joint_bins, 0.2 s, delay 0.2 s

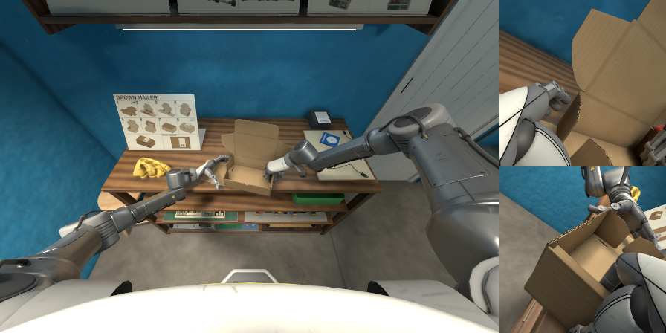R joints 73 43 -122 81 -5 18 70, 581 -112 840, 0 0 -100, 7 100 0, 2, tips 17 42 133, 18 62 135, 5 60 134, -11 58 130. L joints 26 37 -58 63 -16 37 132, 607 114 865, -21 -92 -32, -97 23 0, 104, tips 6 39 115, 25 -142 112, 7 -142 112, -11 -143 108. Torso joints 852. Base. Head 0 52. Camera 133 0 1543, 61 0 -79, 0 -100 0

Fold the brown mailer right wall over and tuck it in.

128 128 128 128 128 128 128 0 127 128 128 129 132 131 128 128 128 128 128 128 122 127 132 137 127 119 127 255 128 128 128 128 128 128 128 128 128 128 128 128 128 128 128 128 128 128
